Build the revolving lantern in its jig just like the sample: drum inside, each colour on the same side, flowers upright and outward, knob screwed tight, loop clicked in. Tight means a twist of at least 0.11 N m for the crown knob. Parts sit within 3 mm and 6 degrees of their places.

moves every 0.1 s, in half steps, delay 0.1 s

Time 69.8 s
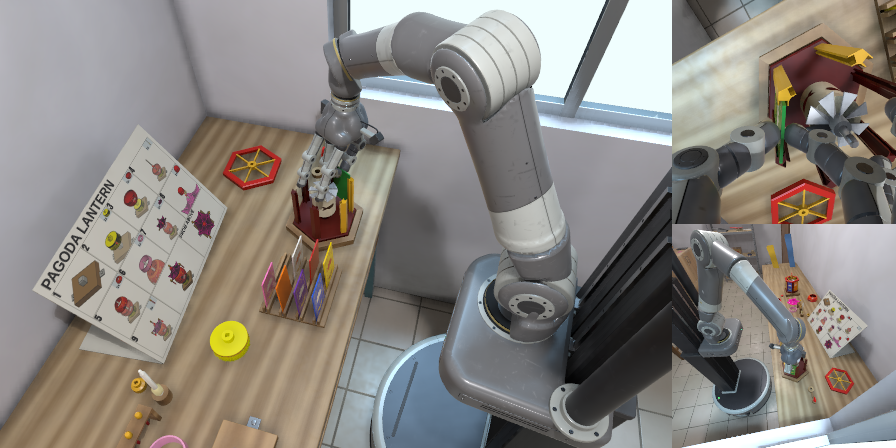C552 R499701445493600494429491430004t500483675i530595676m500511677r470595677e546585372

R502458457500520500500t500499500i500517491m500505500r500517491
R499464430499530498500t500498500i500523486m500506500r500521487
R494472411497538499500i500519487r500518488
R489490402498540501500r500514489
R484508400498542501500i500508493r500509492
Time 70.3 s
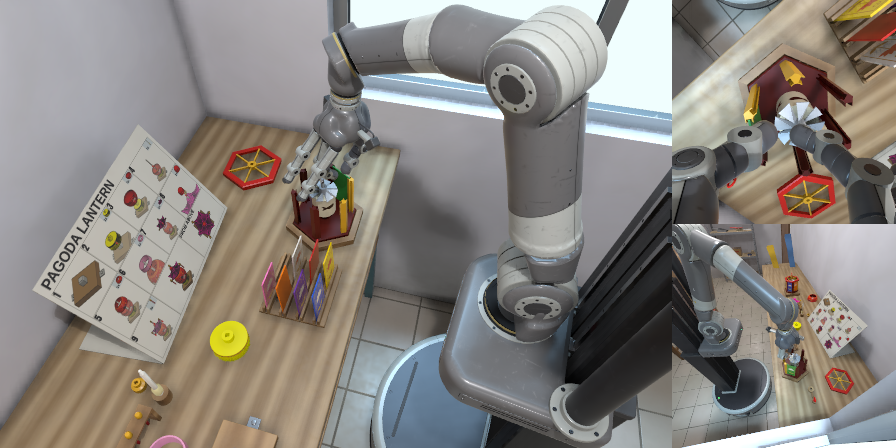C552 R498691428491600496413490451011t500482675i530618663m500516678r470617664e563579362

R480516397499542498500r500506495
R480518395499540498500
R480518397498540501500i500502498
R480520397498540501500
R480520397498540501500
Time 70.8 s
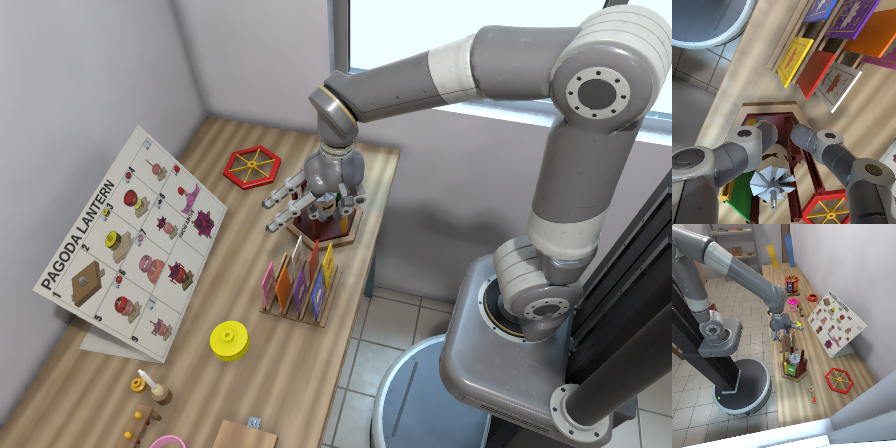C552 R493695400490600499401491488011t500482675i530624657m500516678r470625657e574577358

R478518397499540503500
R482516407499538503500
R484516419498532501500
R488512443498522501500
R494506466498514501500
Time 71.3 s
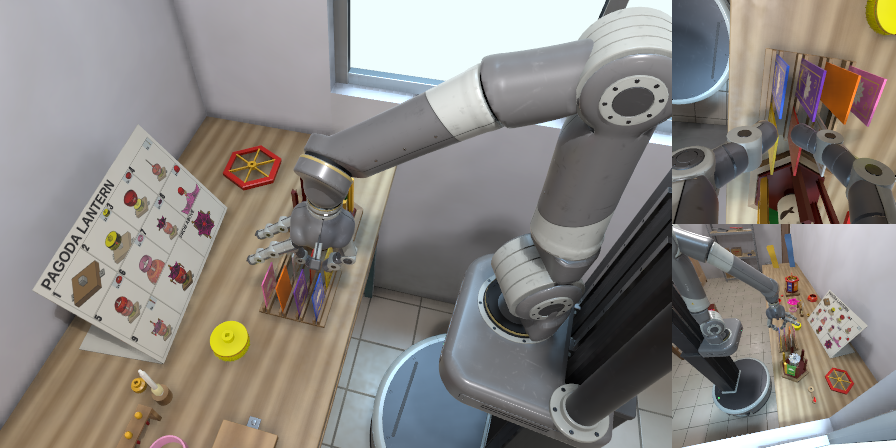C552 R487700375490599503403490522011t500482675i530624657m500516678r470625657e575577356

R498502484
hold
hold
hold
R499508503
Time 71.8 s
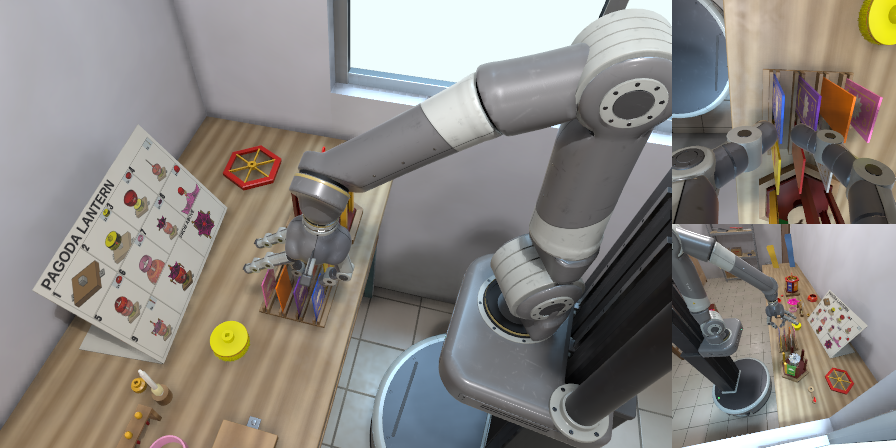C552 R487701372490599503404490526011t500482675i530624657m500516678r470625657e575577356

R497520503
R497530503
R499534503
R501528502
R501520502t500503500m500496500
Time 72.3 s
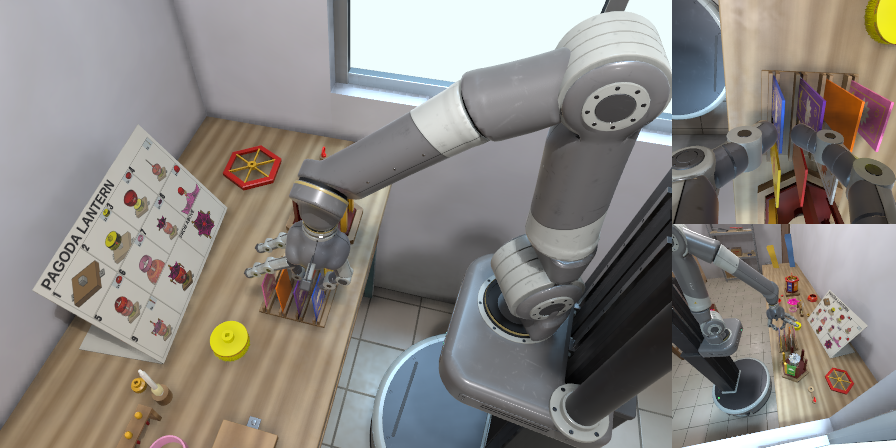C552 R486708372490600502404490526011t500482675i530624657m500516678r470625657e569578355

R500512500t500504500
R500506500m500495500
Rt500504500m500495500
Rt500504500m500495500
Rm500495500
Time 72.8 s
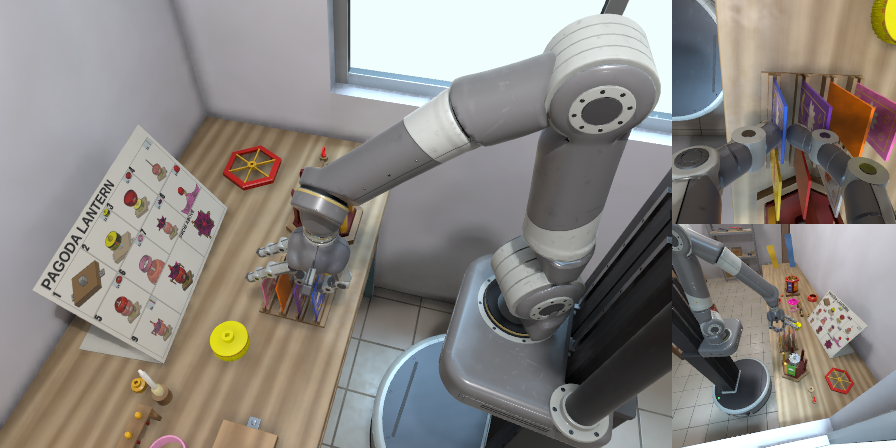C552 R486710372490599502404490526003t500486675i530624657m500512678r470625657e567578355

Rt500501500m500497499
R500498500t500506497i500495504m500489494r500497502
R500490500t500511495i500493506m500481490r500493506
R500480500t500513494i500493506m500480490r500492506
R500470500t500513494i500492506m500480490r500492506
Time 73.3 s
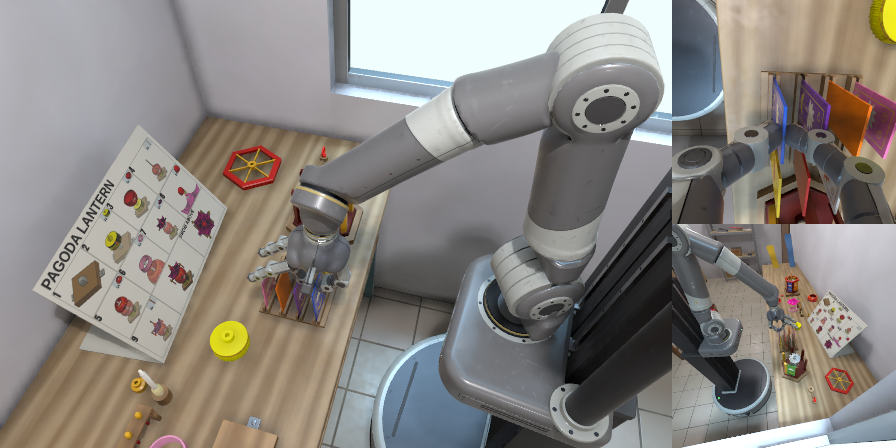C552 R486708372490599502404490526000t500488675i530619662m500508677r470619662e569577355

R500460500i500492506r500492506
R500438500i500492506r500492505
R500418500i500492505r500492505
R500406500i500492505r500492505e552500515
R498404501i500492505r500492505
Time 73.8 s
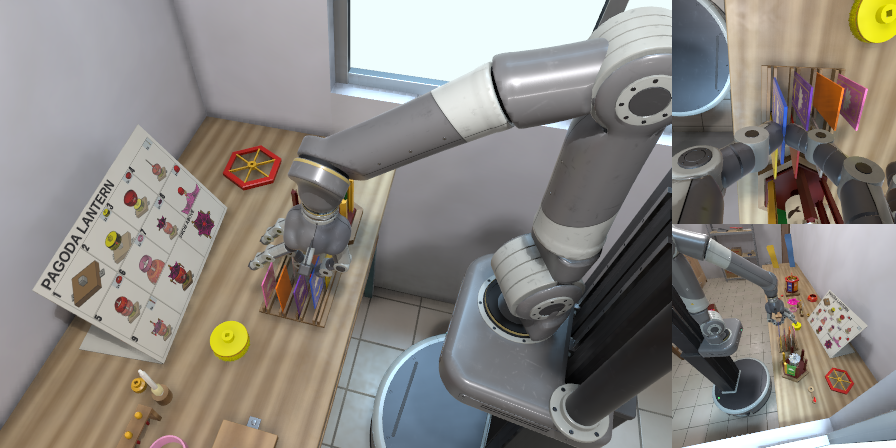C552 R487689372489599503404489526000t500488675i530607670m500508677r470607670e582577358

R498418505501506497500i500492505r500492505
R498438513501514497500i500493504r500492504
R493464524501528497500
R492484537501542497500
R488494551501558497500i500498500r500497501
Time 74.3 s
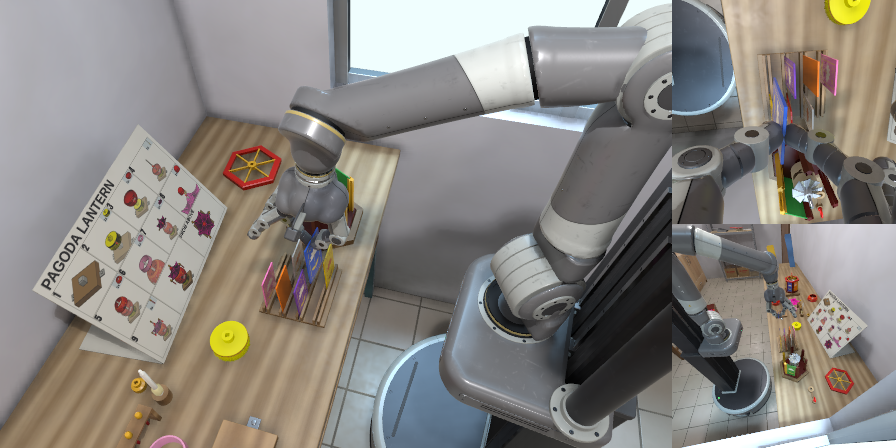C552 R486675378491599505411490545000t500488675i530598675m500508677r470597675e585577358

R487496560501568497500
R487496564503572497500i500498501
R485496567503574497500
R485496567503576497500
R488496568501576497500
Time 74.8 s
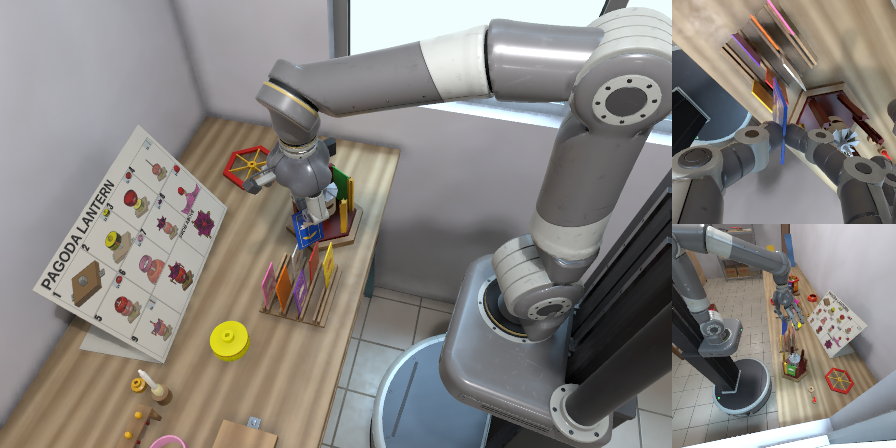C552 R482673395500600510461491592000t500488675i530596676m500508677r470595676e572577357

R488496568501574497500
R485496567501574497500
R485496567501574497500
R486496569501574497500
R487496566499572498500
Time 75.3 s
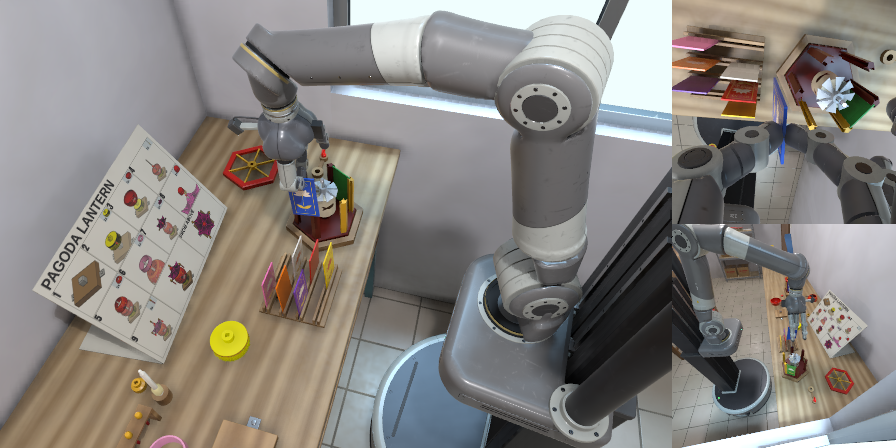C552 R479672414509599506532491594000t500488675i530596676m500508677r470595676e554581359

R490496561499566498500
R492502549499552498500e446520511
R493510534499538498500
R496518518500522500500
R499522509
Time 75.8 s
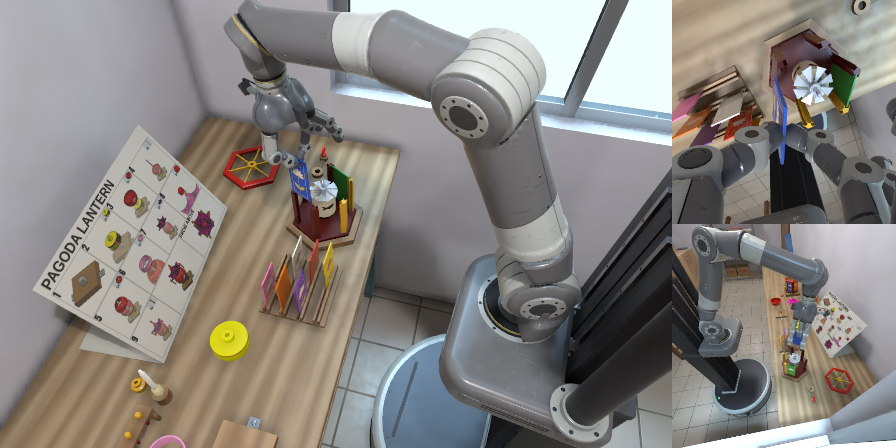C552 R477674426513599500570491571000t500488675i530596676m500508677r470595676e541586362

R501514502
hold
hold
hold
R500504500503500497500
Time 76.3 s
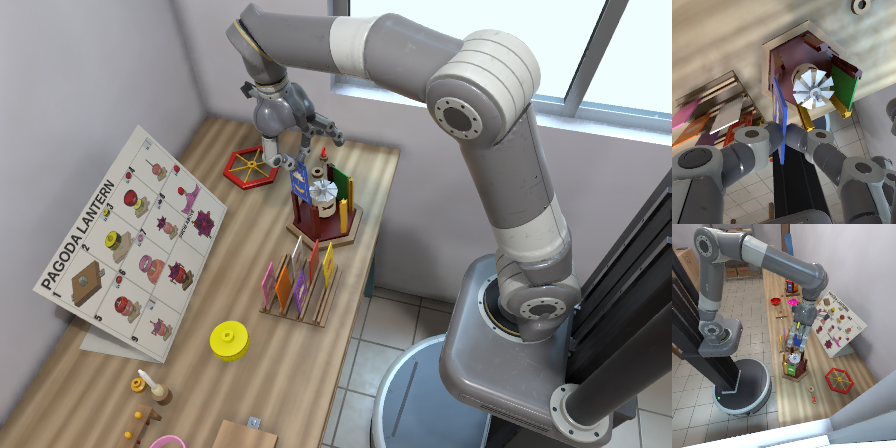C552 R477676426512599500570491571000t500488675i530596676m500508677r470595676e541586362

R500510500506500494500
R498512501
R500510500
R499508503
R495506504
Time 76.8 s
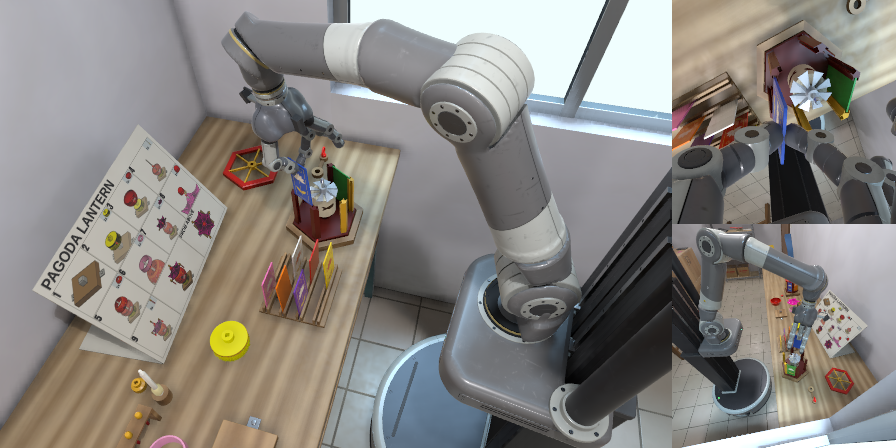C552 R477678426515599503570487571000t500488675i530596676m500508677r470595676e539587362

R495506504
R501510502
R507520495504500505500
R511530490507500508500
R511542488510500509500
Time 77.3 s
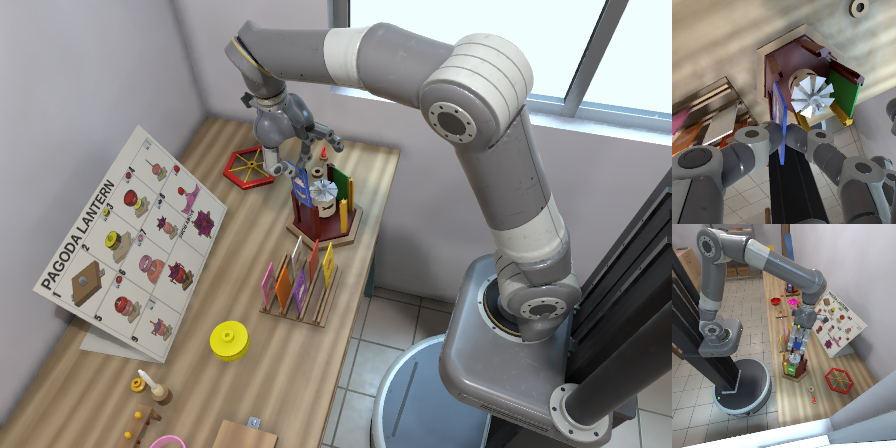C552 R477683426513599505570487570000t500488675i530596676m500508677r470595676e541586361

R507552491509500507500
R503560497
R502564499501500502500
R500560500
R500550500
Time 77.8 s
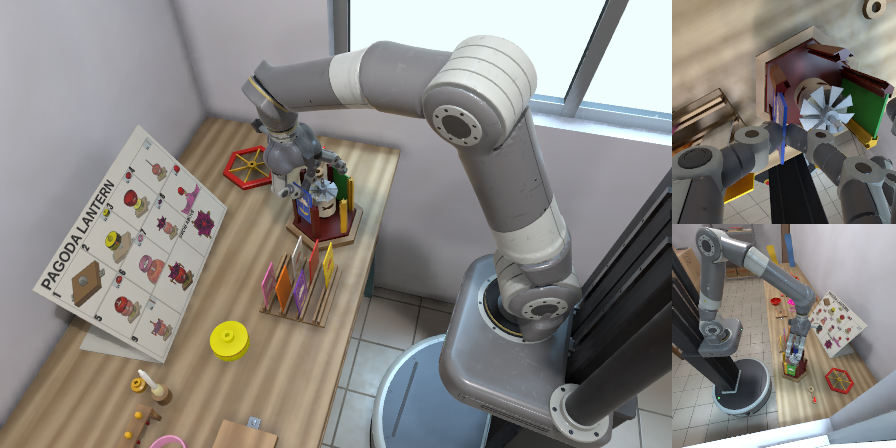C552 R478700425509599509570487570000t500488675i530596676m500508677r470595676e538587360

R500536500
R500524500
R503514501
R502508499
R500502500
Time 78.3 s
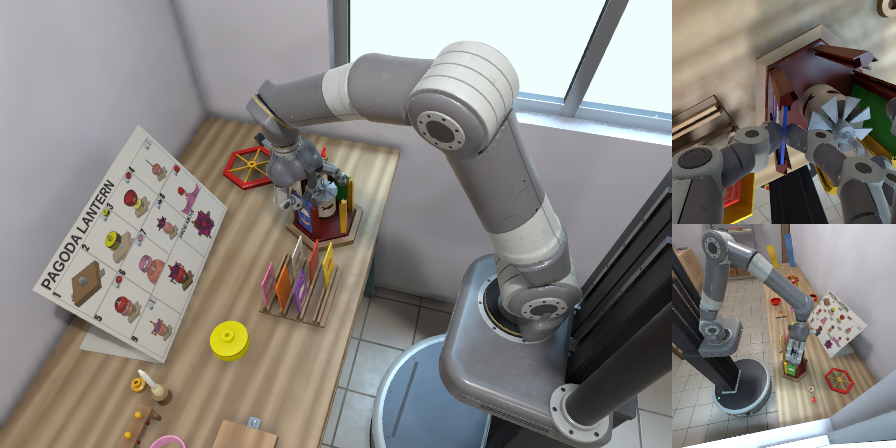C552 R478706425509599509570487570000t500488675i530596676m500508677r470595676e535588361

hold
Rt500513494i500499500m500481491
hold
Rt500510496m500486494
Rt500503499i500501500m500495498
R500496500t500499500m500501500
R500492500t500498500m500502500
R500484500t500497500m500503500
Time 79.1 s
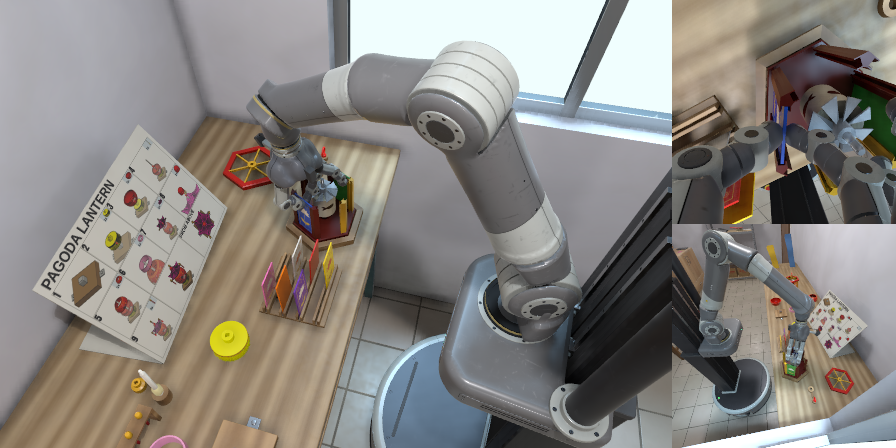C552 R478705425509599509570487570000t500487675i530596676m500510678r470595676e536588361

R502470499500498500500t500497500
R501458497500494500500t500497500m500502500
R502462489500482500500i500512493m500504500r500512494
R504472482499466498500t500498500i500516491r500517491
R506476470499446498500i500517490m500503500r500517490
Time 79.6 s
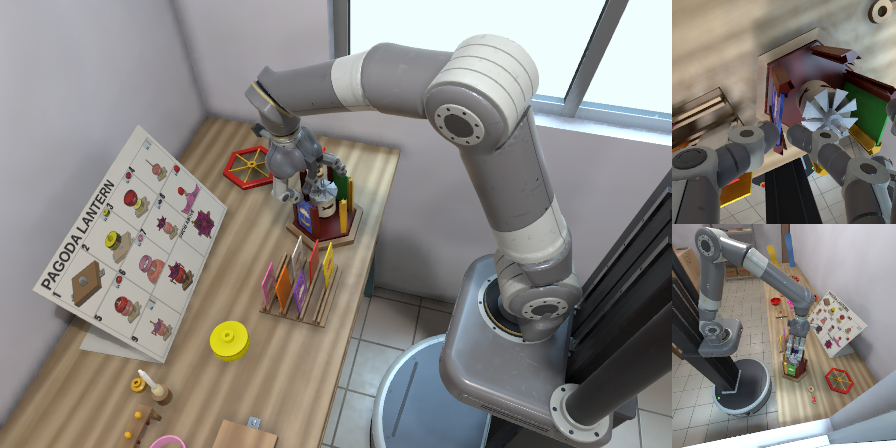C552 R478697423508599510563487577007t500483675i530601674m500514678r470600674e543585360

R508478463498432501500i500516489r500516489
R510484456498422501500t500499500i500512491r500514490
R512490455498418501500i500510492
R511498454500416500500i500506495r500506495
R511504454499416498500
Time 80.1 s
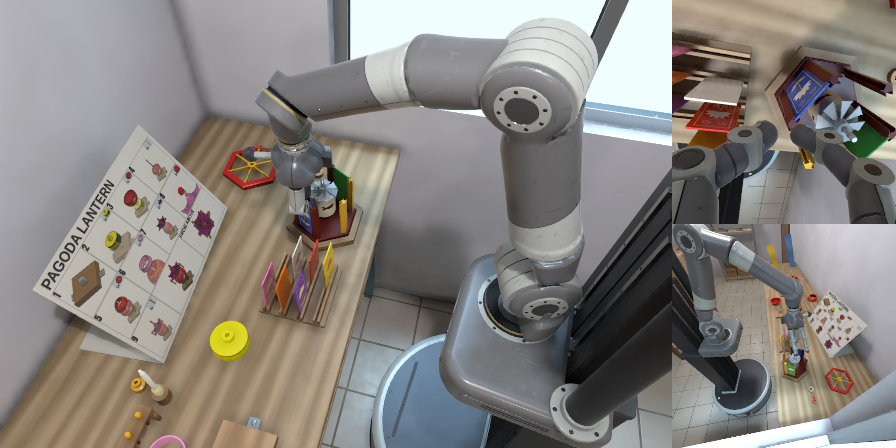C552 R481693412499599512498488599011t500482675i530622659m500516678r470623658e559579358

R509514454497416499500i500502498
R508520457497416499500r500503497
R511522460497416499500
R511520460498418501500i500502498
R510520462498424501500
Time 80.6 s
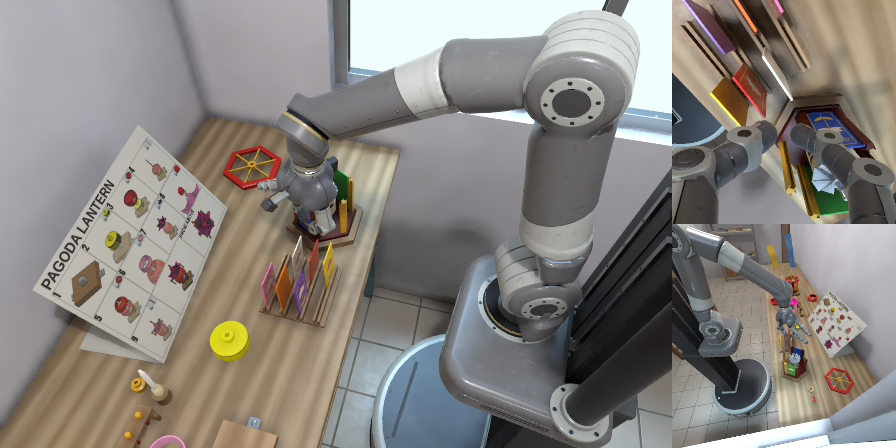C552 R483697400492599508426489566011t500482675i530623659m500516678r470621660e566578358

R508516468499434498500
R505512477499454498500
R504508486498474501500
R502504495498488501500r500504496
hold
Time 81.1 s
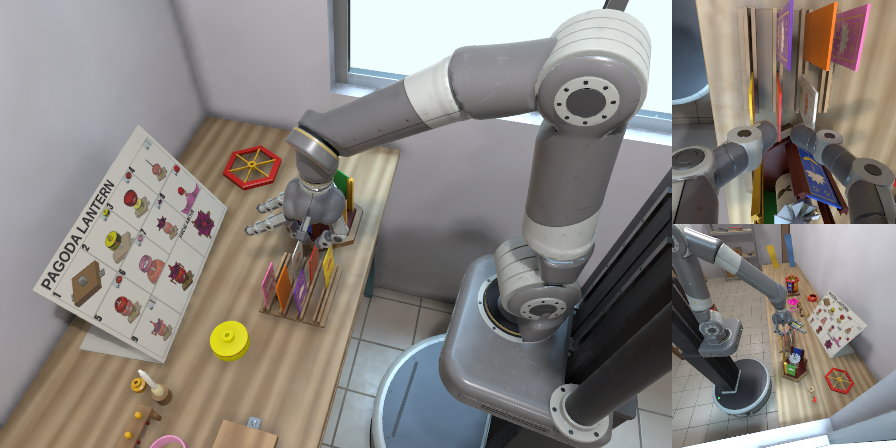C552 R485701393490599503404489526011t500482675i530623659m500516678r470622660e567578358

hold
Rr500503497
hold
R500508500
R501520502r500503497
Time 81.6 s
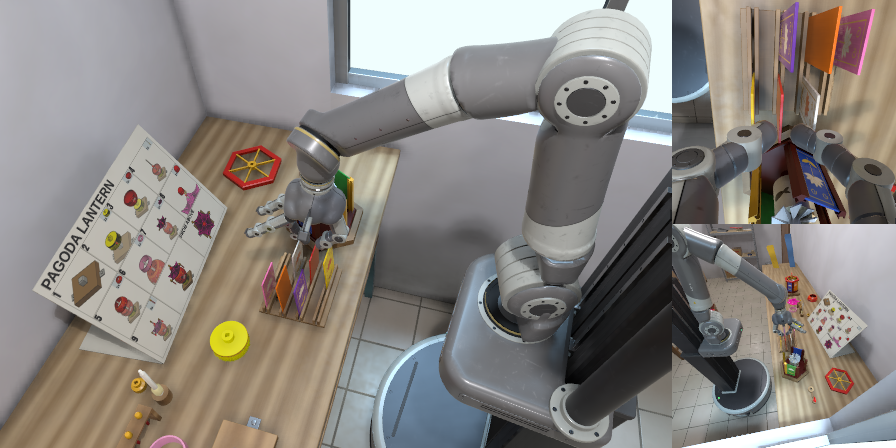C552 R485701393490599502404489526011t500482675i530623659m500516678r470621660e567578358

R499530503
R499534503
R501530502r500503497
R500520500t500503500i500502498m500496500r500505496
R500510500t500504500
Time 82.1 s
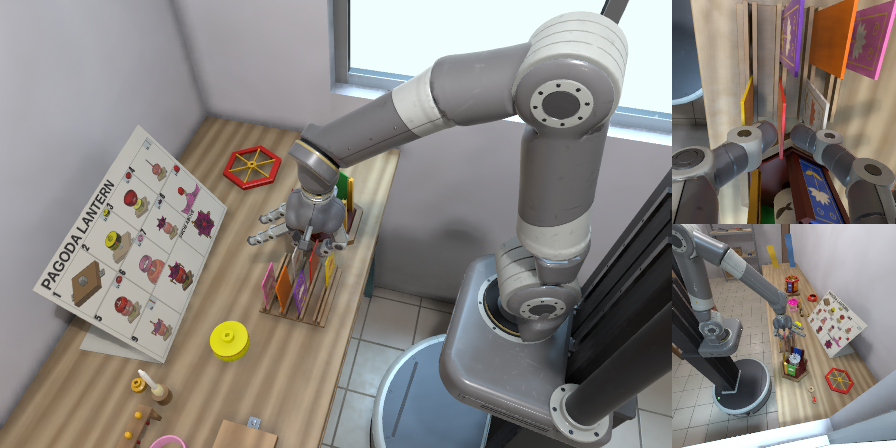C552 R485709394490599502404490526010t500482675i530622659m500516678r470619662e561579358

Rm500495500
R500502500t500504500m500495500
Rt500504500m500495500
Rt500504500m500495500
Rt500501499m500496498
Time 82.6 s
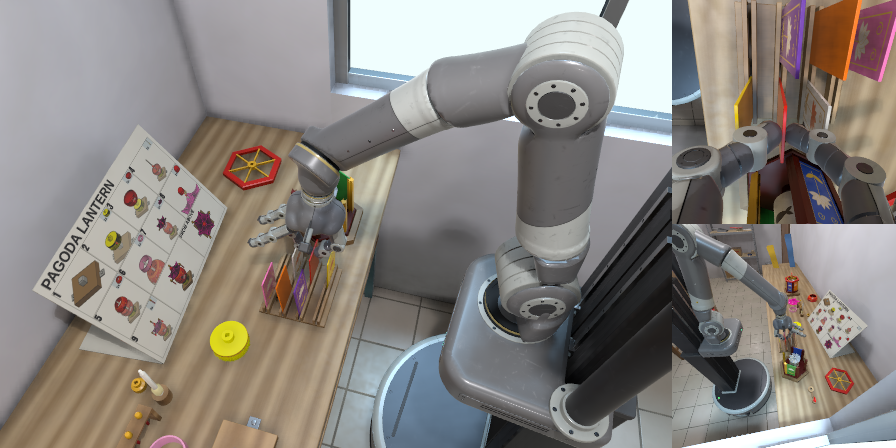C552 R485710394490599502404490526000t500487676i530622660m500510679r470623659e561579358

R502498499t500506497i500499500m500488494r500499501
R500490500t500511495i500496503m500481490r500495504
R500480500t500513494i500493506m500480490r500491507
R500470500t500513494i500494505r500491507
R500460500i500495503r500492506
R500438500i500496503r500492505
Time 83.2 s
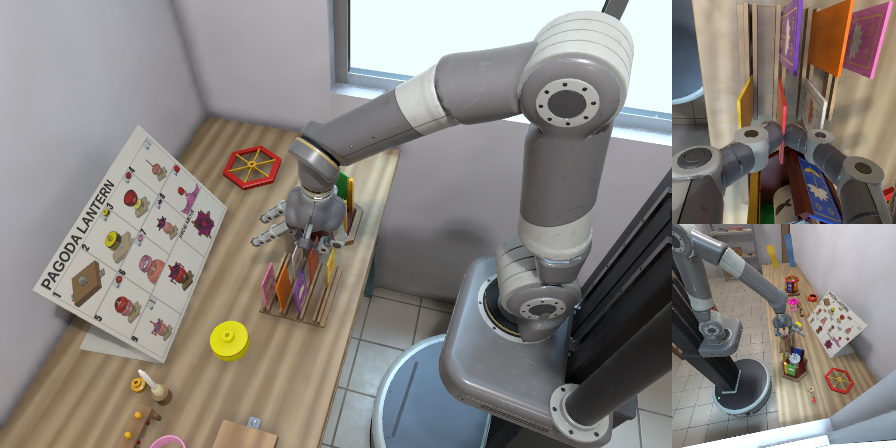C552 R485705394490599502404489526000t500488675i530613667m500508677r470614666e565578358

R500416500i500498502m500480490r500492505
R500404500r500493504
R500402500499502498500r500492504
R501418504499508498500i500498501r500493504
R503440508501516497500i500496502r500494503
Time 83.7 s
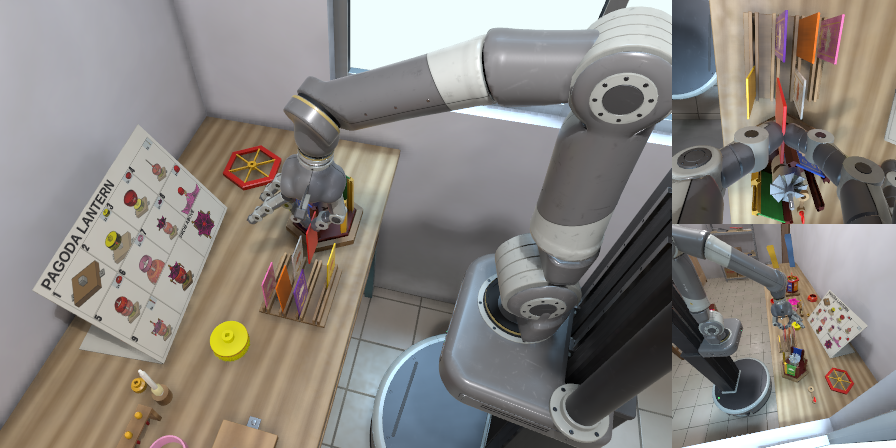C552 R485681394489599503404489528000t500488675i530608670m500508677r470602673e578577357

R505464515501532497500i500496503r500494503
R508486523502550499500i500495502r500496502
R513494529502568499500
R516496534501580497500i500502498r500498501
R517496536501586497500
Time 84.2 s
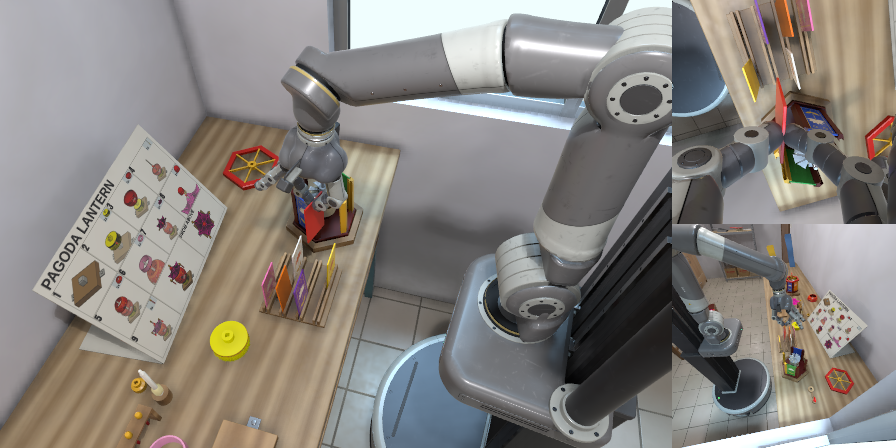C552 R488674400493599508427489567000t500488675i530598676m500508677r470596676e579577357

R517496536501588497500
R518496538501588497500
R518496538501588497500
R516496539501588497500
R516498539501586496500
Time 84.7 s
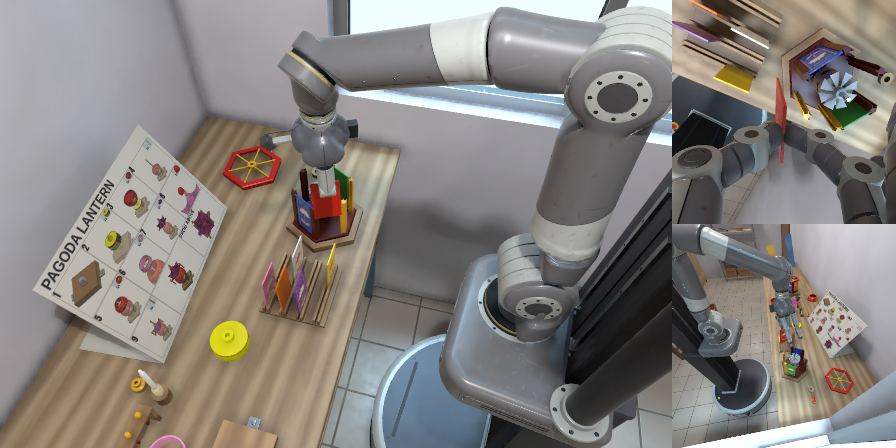C552 R493673410503599510502490599000t500488675i530601675m500508677r470595676e573577358

R517498541501588496500
R517496541499588498500
R518496540499588498500
R520496539499586498500
R518498540499586498500
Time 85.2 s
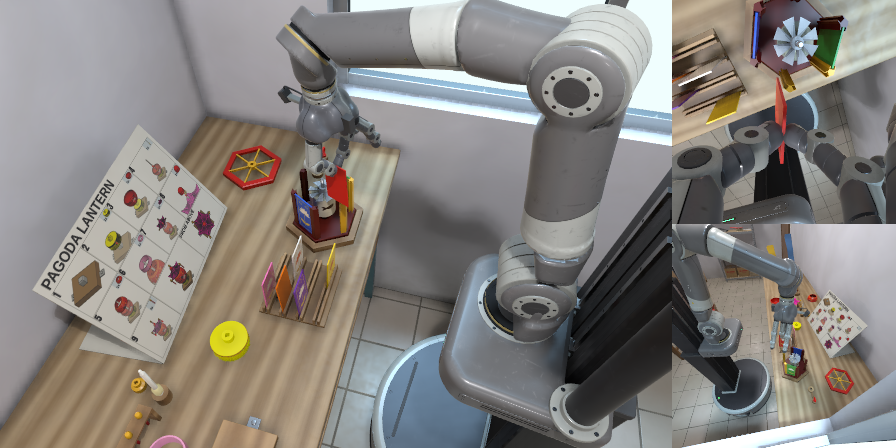C552 R498672421512599502576489564000t500488675i530601675m500508677r470595676e565578362

R518498540497586499500e468506511
R518496538497584499500
R516498534497578499500
R515504531500564500500
R510510522500546500500
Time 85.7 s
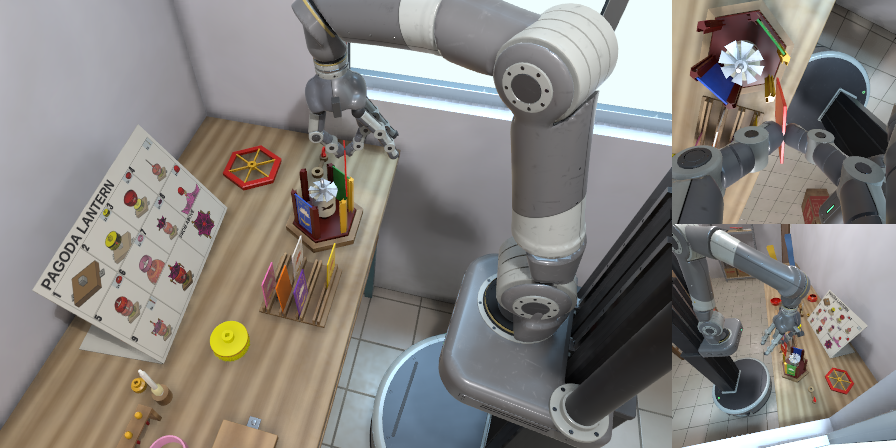C552 R503672431510599491599489492000t500488675i530601675m500508677r470595676e558580365

R506518511500524500500
R501522504500508500500
R501514502500502500500
R501504502
R502500499
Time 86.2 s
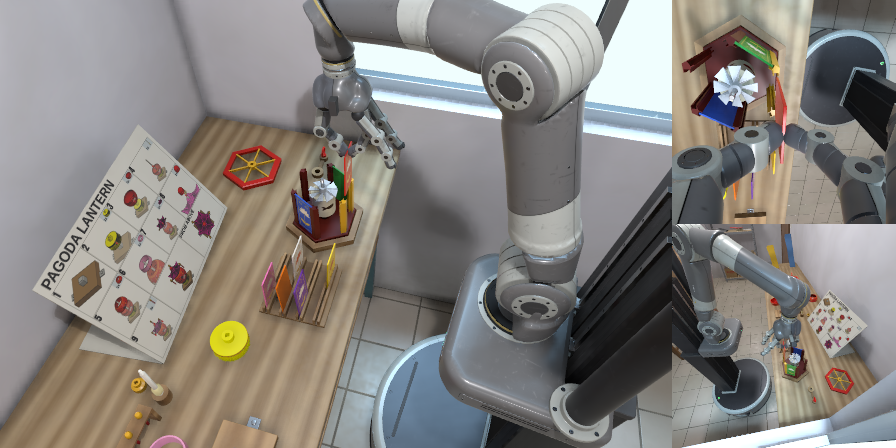C552 R504676433509599489596489475000t500488675i530601675m500508677r470595676e556581366

hold
hold
R500506500501502502500
R499510498501502504500
R501512497
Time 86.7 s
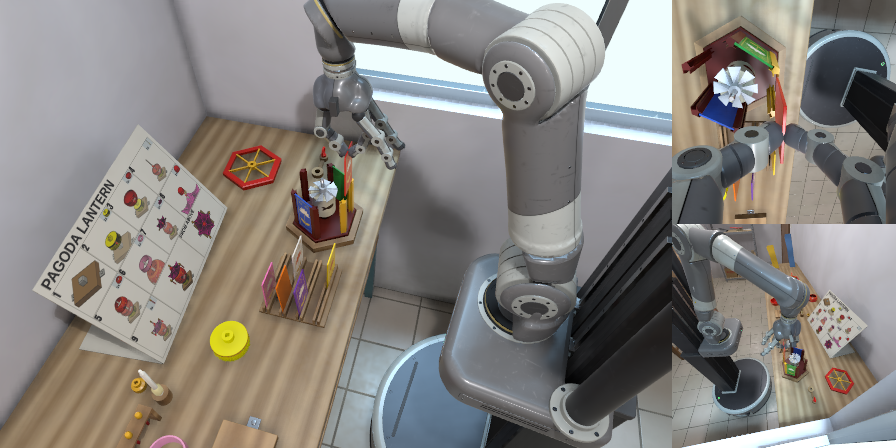C552 R504677433508599489596490474000t500488675i530601675m500508677r470595676e557580366

R502510499
R501508504
R500504506
R501506504
R500510500502502499500
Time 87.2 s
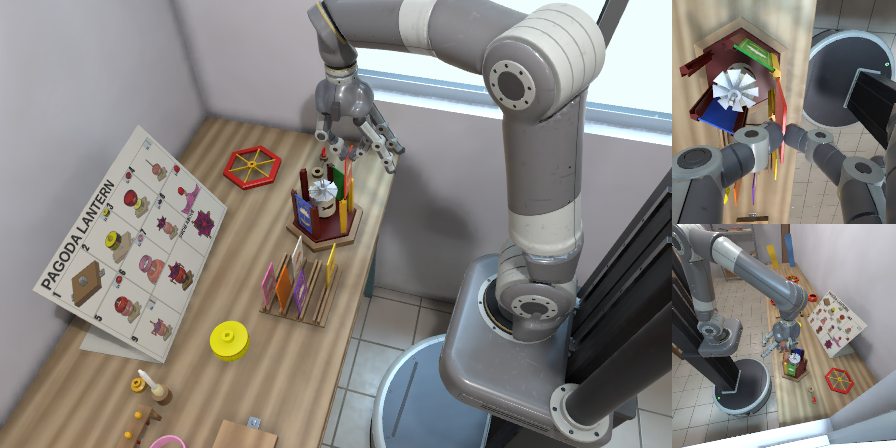C552 R504679434507599489596491474000t500488675i530601675m500508677r470595676e557581366

R499520492506502498500
R497532486510500499500
R495542487512500498500
R497552491510500499500
R498562494506500500500
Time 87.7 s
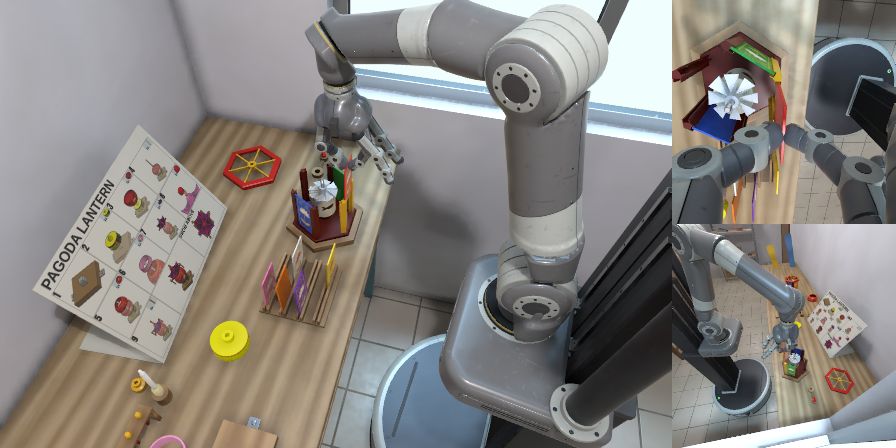C552 R504687432509600496596491473000t500488675i530601675m500508677r470595676e556580365

R501564497503500503500
R502558499502500506500
R502550499
R500536500501500504500
R500524500
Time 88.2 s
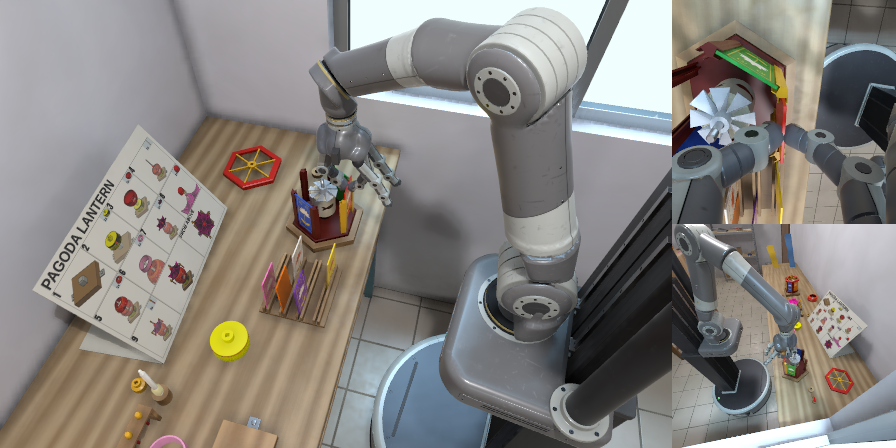C552 R504703431506600498596493473000t500488675i530601675m500508677r470595676e551582366

R500512500
R500508500
hold
hold
hold
